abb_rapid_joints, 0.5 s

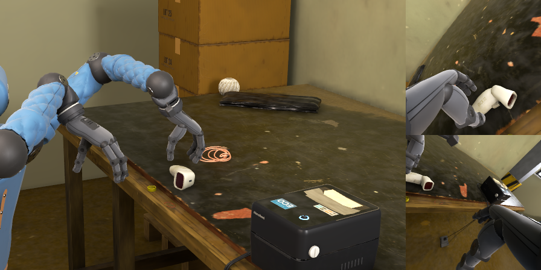R joints 137 5 -75 103 -95 106 -84, 476 55 116, 0 0 -100, 100 0 0, 96, tips 17 -13 122, 29 106 124, 6 107 125, -18 107 121. L joints -16 133 48 101 96 -90 79, 582 355 68, -21 -2 -98, -73 -66 17, 55, tips 17 -11 124, 27 -82 125, 6 -82 125, -16 -82 121. Torso joints 130. Camera 1136 -1309 670, -27 92 -29, 96 29 2
T_ROB_R: MoveAbsJ [136.8,5.2,-74.8,103.3,-95.0,105.9,-83.8], vmax, fine, tool0;
T_ROB_R: g_MoveTo 96.0;
T_ROB_R: Set_thumb [16.8,-12.7,121.9];
T_ROB_R: Set_index [29.1,105.9,123.5];
T_ROB_R: Set_middle [5.6,107.0,124.6];
T_ROB_R: Set_ring [-18.0,106.8,121.1];
T_ROB_L: MoveAbsJ [-16.2,132.7,48.4,100.9,96.3,-90.2,79.0], vmax, fine, tool0;
T_ROB_L: g_MoveTo 54.5;
T_ROB_L: Set_thumb [16.9,-11.0,123.7];
T_ROB_L: Set_index [26.8,-82.1,125.0];
T_ROB_L: Set_middle [5.6,-81.9,124.7];
T_ROB_L: Set_ring [-15.7,-81.7,121.3];
Set_torso [129.6];

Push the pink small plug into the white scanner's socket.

T_ROB_L: MoveAbsJ [-15.5,133.2,48.7,99.8,97.1,-91.0,78.0], vmax, fine, tool0;
T_ROB_L: g_MoveTo 54.6;
T_ROB_L: Set_thumb [17.0,-11.0,123.7];
T_ROB_L: Set_index [27.1,-82.5,125.0];
T_ROB_L: Set_middle [5.6,-81.7,124.7];
T_ROB_L: Set_ring [-15.7,-81.4,121.3];
